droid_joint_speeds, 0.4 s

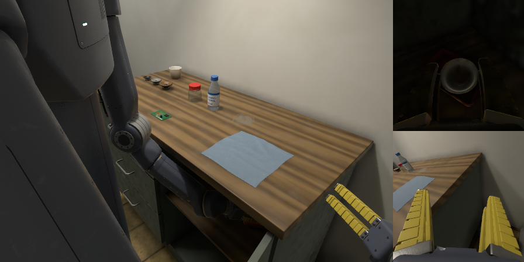R joints 23 28 -31 76 128 -65 136, 616 -122 367, 27 93 -26, 85 -35 -39, 110. L joints 2 -5 -14 47 -106 -36 -43, 523 172 52, 88 23 -42, 25 -97 0, 82. Camera 226 -444 768, 8 86 -51, 100 -9 0

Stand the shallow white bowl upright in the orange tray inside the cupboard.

[0.00, 0.00, 0.00, 0.00, 0.00, 0.00, 0.00, 0.00, 0.00, 0.00, -0.01, -0.01, 0.00, -0.01, 0.02, 0.11]
